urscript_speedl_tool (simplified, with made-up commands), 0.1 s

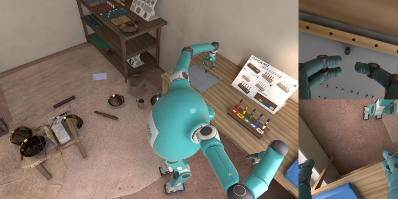R 581 1068 446, 0 100 0, -21 0 98, 126, tips 0 -75 146, 12 74 147, -12 74 147. L 544 1229 1488, -5 100 3, 75 6 -66, 21, tips 0 20 130, 12 -19 131, -12 -18 131. Base. Camera 1306, 0 75 66, 100 0 0

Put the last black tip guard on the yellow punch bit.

right: speedl(in_tool([0.000, 0.000, 0.000, 0.00, 0.00, 0.00]), a=5)
right: rq_move(0)
right: set_thumb([0.000, 0.000, 0.000])
right: set_index([0.000, 0.000, 0.000])
right: set_middle([0.000, 0.000, 0.000])
left: speedl(in_tool([0.003, 0.000, 0.042, 0.00, 0.00, 0.00]), a=5)
left: rq_move(212)
left: set_thumb([0.000, 0.000, 0.000])
left: set_index([0.000, 0.000, 0.000])
left: set_middle([0.000, 0.000, 0.000])
set_base([0.000, 0.000, 0.00])
